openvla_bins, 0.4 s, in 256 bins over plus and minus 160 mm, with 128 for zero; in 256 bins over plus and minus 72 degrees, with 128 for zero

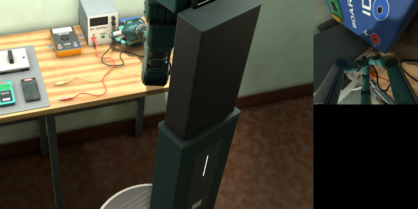R -173 -284 2080, -73 11 68, -18 92 -34, 0, tips 0 -1 143, 10 6 148, -10 6 149. Base. Camera 1311, 8 -71 -70

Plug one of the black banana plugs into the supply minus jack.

130 132 124 128 128 128 2 128 123 131 149 140 144 106 141 145 128 128 128
